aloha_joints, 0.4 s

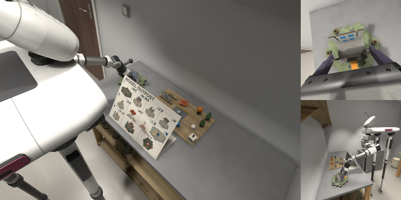R joints -92 99 110 103 96 38 -19, 717 353 69, 53 3 -85, 7 -100 0, 110. Torso joints 684. Base. Camera 105 -461 931, 49 46 -74, 74 -67 7
[-1.605, 1.719, 1.919, 1.790, 1.674, 0.658, -0.324, 1.00, 0.684, 0.000, 0.000, 0.000]

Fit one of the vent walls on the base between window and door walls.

[-1.660, 1.825, 1.824, 1.875, 1.561, 0.741, -0.315, 0.96, 0.684, 0.000, 0.000, 0.000]
